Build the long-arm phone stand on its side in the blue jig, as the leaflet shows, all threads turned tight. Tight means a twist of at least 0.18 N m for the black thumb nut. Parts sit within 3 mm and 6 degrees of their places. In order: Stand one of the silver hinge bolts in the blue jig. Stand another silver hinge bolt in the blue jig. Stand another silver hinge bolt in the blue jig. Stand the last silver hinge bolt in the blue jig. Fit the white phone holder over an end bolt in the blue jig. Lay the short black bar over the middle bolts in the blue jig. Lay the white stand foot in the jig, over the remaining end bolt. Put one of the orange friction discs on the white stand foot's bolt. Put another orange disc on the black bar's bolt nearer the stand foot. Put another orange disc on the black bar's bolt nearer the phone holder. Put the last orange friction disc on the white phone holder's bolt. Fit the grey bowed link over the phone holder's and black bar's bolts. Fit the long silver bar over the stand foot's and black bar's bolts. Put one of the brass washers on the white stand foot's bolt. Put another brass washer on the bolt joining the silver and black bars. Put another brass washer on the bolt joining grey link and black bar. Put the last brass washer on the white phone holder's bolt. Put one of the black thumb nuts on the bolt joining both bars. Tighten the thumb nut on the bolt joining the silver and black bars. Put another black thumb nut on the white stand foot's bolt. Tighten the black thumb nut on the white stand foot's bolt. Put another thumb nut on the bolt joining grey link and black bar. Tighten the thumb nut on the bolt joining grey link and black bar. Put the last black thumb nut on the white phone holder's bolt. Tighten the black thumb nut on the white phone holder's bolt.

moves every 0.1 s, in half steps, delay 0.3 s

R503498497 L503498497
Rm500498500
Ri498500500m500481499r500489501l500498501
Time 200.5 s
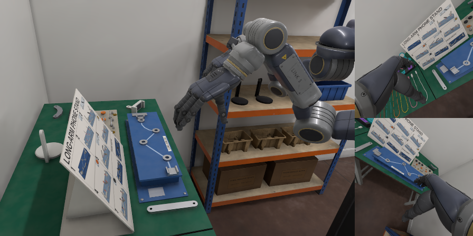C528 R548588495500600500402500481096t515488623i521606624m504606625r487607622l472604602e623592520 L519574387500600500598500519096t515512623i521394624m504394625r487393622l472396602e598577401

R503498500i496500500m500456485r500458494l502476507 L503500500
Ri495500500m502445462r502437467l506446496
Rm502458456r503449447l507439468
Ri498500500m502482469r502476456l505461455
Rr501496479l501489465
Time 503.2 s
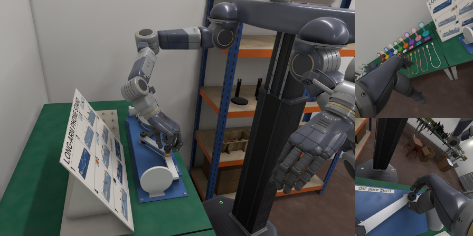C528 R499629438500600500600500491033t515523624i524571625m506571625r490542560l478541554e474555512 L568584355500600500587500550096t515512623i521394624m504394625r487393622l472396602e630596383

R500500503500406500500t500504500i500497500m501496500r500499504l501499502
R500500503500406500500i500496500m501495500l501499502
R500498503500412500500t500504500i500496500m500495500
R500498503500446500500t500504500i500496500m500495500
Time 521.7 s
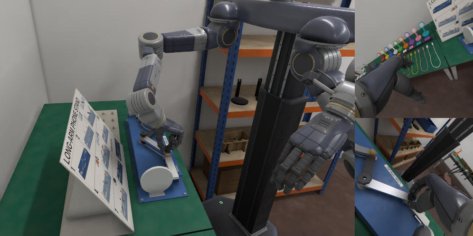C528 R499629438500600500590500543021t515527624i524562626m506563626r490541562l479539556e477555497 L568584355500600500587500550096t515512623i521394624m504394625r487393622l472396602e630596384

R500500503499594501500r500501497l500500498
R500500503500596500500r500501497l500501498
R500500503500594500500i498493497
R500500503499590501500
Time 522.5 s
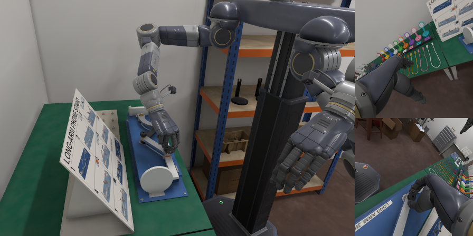C528 R500629438500600500556500417020t515527624i524561625m507563626r490541557l479541552e473548529 L568584355500600500587500550096t515512623i521394624m504394625r487393622l472396602e630596384

R502500504500416500500t500497500i500504500m500504500
R503500503500406500500t500494500i500509500m500508500r500500501l500499501
R501500501499406501500t500497500i499509500m500506500r500500502l500500502
R501498501500406500500t500499500i499505500l500500502
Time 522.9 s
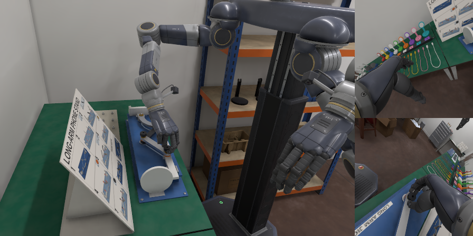C528 R499629438500600500574500432025t515525625i525564626m507565626r490541558l478541553e474554524 L568584355500600500587500550096t515512623i521394624m504394625r487393622l472396602e630596384

R503498503500406500500m500500499r500499506l501498503
R502500504500408500500i500499500l501498503
R500500503500408500500l501499503
R500498503499406501500r500500502
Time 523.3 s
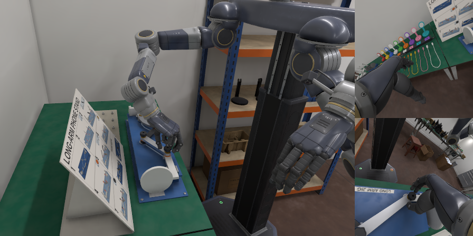C528 R499629438500600500600500498036t515521625i524573626m507572626r490541560l478540555e475556505 L568584355500600500587500550096t515512623i521394624m504394625r487393622l472396602e630596384

R500498503500408503500t500506500i500494500m500496501l500501502
R500500503501408501500r500500501
R500500503500426500500i500494500m500495500
R500498503500464500500t500505500i500494500m500494500l500500501
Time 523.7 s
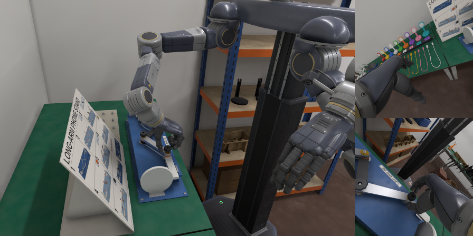C528 R499629438500600499577500564035t515522625i524572626m507571625r490540565l479539558e480553488 L568584355500600500587500550096t515512623i521394624m504394625r487393622l472396602e630596384

R500500506500490500500t500499500i500494500m500494500
R500500503i500493500m500499500
Rt501508498i499497499m499498499
Rt501517496i499497498m499497498r500500497l500500497
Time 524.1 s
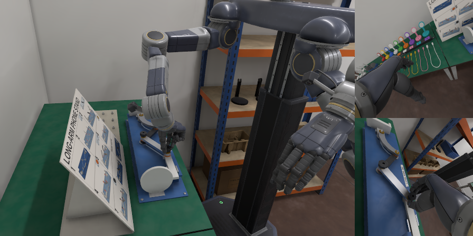C528 R499629438500600500543500590023t515527625i524564626m507565626r490540566l479539559e483551482 L568584355500600500587500550096t515512623i521394624m504394625r487393622l472396602e630596384

Ri499497498m500496498l501500497
Rt501513497i499494498m500495498r500500497
Rt501511497m500494497r500500497l501501498
R502498504500522500500i499493498l501500498
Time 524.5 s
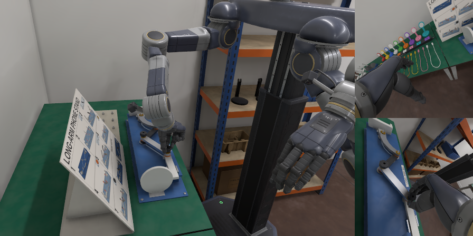C528 R499629438500600500543500590021t515528624i524563626m506565626r490540564l478539558e483551482 L568584355500600500587500550096t515512623i521394624m504394625r487393622l472396602e630596384

R502500504500560500500t501512497r500500497l500500498
R502500504500586500500m500494498r500500497l500500498
R500498503500594500500t501513496l500500498
R500498503500596500500t502515496i499493498m500493498r500501497l500501498
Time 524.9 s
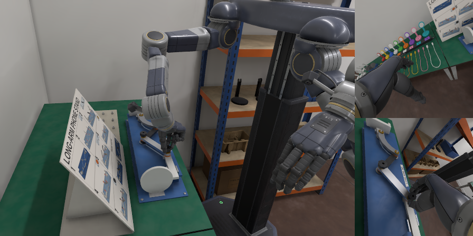C528 R499629438500600500554500584021t515528624i524563626m506564625r491540561l479540555e482552485 L568584355500600500587500550096t515512623i521394624m504394625r487393622l472396602e630596384

R501500501500596500500t502516495i498492497m499492497l500501498
R501500501499594501500r499501498
R500498503499594501500r499501499l500501499
R500498503499596499500m500492497l500501499
